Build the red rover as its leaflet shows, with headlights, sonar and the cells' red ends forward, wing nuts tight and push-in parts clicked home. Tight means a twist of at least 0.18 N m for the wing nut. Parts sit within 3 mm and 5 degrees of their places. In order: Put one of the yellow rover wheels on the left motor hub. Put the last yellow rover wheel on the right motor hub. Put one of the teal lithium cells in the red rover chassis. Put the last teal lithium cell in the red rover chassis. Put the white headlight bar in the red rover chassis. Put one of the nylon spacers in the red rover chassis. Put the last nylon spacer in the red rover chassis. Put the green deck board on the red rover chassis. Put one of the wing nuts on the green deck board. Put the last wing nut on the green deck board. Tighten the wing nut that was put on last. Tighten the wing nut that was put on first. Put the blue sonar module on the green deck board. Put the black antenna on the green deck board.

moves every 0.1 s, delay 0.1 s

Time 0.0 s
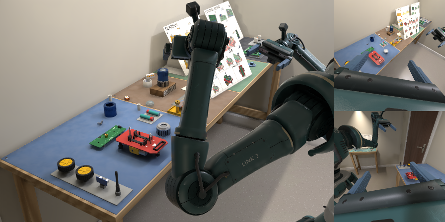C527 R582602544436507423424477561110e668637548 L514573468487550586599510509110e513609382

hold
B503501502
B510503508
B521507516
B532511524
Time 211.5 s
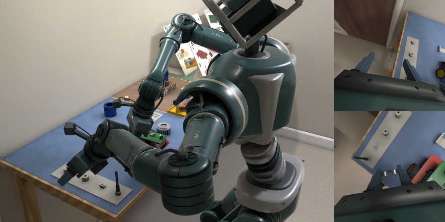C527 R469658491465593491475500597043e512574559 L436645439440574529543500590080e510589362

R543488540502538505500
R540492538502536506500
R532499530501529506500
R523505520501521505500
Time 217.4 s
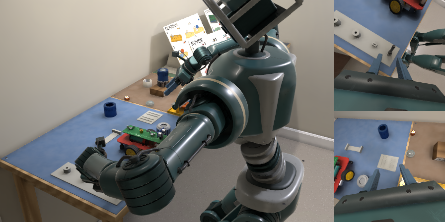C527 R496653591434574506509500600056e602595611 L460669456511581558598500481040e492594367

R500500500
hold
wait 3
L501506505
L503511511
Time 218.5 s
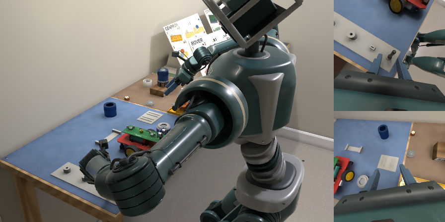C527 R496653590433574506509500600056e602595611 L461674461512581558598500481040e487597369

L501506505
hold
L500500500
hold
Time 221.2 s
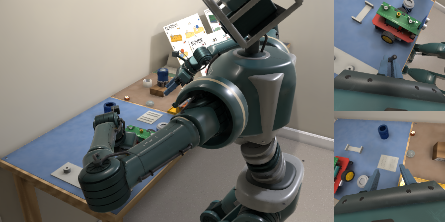C527 R496653590433574506509500600056e602595611 L467659489513581557597500478010e469607383

L513484557501501500500e467511559
L513488554501502500500e473506558
L512493549e480505554
L510500538500501500500e488508543
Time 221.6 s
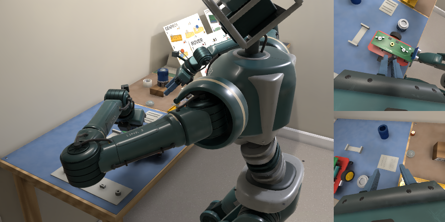C527 R496653590433574506509500600056e602595611 L472652513514581556597500475010e454611407

L507506526e494507530
L503506513
hold
L500500500
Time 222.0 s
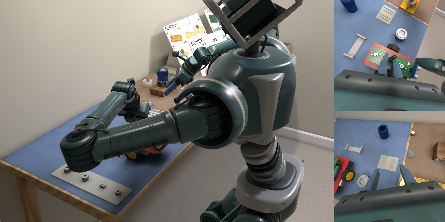C527 R496653591433574506509500600056e602595611 L475653525515581556597500474010e450613420

hold
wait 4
L501501500
L502503500
L503504499
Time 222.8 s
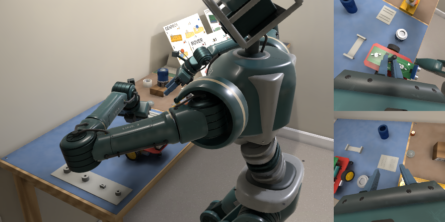C527 R496653590433574506509500600056e602595611 L475654525515581556597500475010e450613420

L503504499
L502505499
L502505499
L501505500
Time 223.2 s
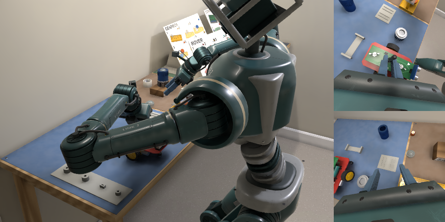C527 R496653590433574506509500600056e602595611 L476656524515581556597500475010e450614420

L500505500
L499506500
L500506499
L500505500
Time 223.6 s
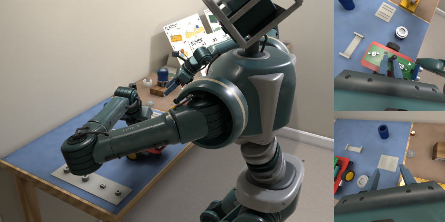C527 R496653591433574506509500600056e602595611 L476658524515581557597500474010e451615420

L500505500
L500505499
L500505499
hold
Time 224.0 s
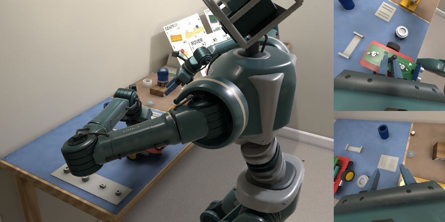C527 R496653590433574506509500600056e602595611 L476658524515581557597500475010e451616419

hold
L500502499
L500499499
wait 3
L500499500500500500514
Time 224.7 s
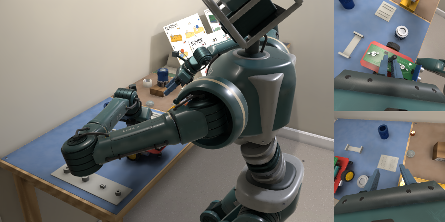C527 R496653590433574506509500600056e602595611 L476658524515581557597500475010e451616419

L500500500
hold
L500501500
hold
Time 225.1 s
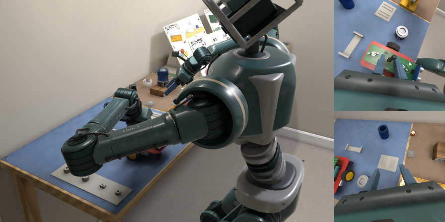C527 R496653590433574506509500600056e602595611 L476658524515581557597500475024e451616419

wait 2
L497491491500500500540
L494482480500500500540
L491473469500500500540
L490471464500501500540
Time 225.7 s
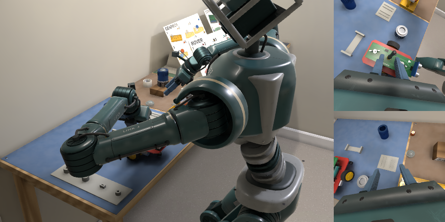C527 R496653591433574506509500600056e602595611 L475655521515581557597500475034e452614415

L489473464500500500535
L490477466
L491482472
L493487480
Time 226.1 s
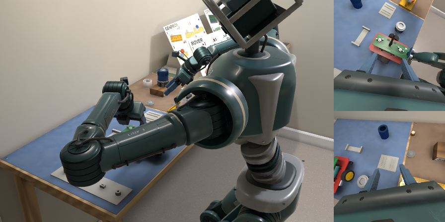C527 R496653590433574506509500600056e602595611 L471644506514581557597500475070e457607400

L496493489
hold
hold
hold
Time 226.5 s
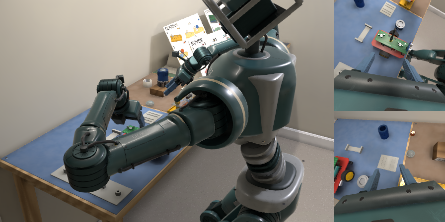C527 R496653590433574506509500600056e602595611 L469641500515581556597500475078e460605394

hold
hold
hold
hold
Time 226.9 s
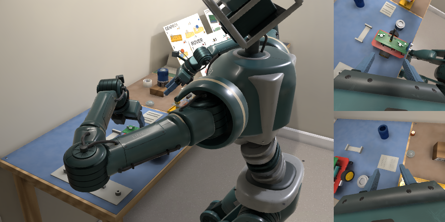C527 R496653590433574506509500600056e602595611 L469641500515581556597500475078e460605394

hold
hold
hold
hold
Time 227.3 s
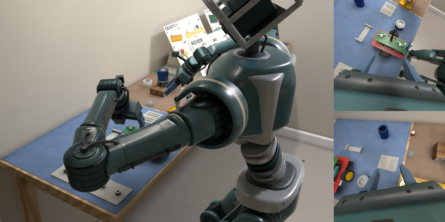C527 R496653590433574506509500600056e602595611 L469641500515581556597500475078e460605394

done
